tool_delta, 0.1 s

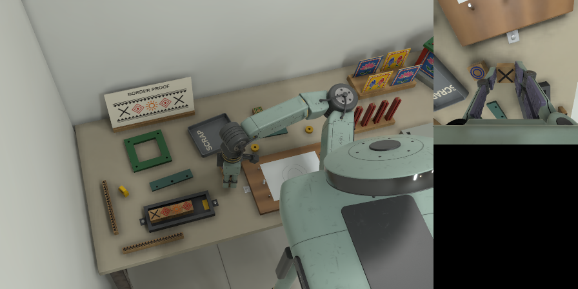R 76 1391 768, -1 100 0, 1 0 -100, 35. Base. Camera 1446, 2 84 54, 100 -2 0

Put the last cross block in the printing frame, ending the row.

R486512472503496494465 B500500500
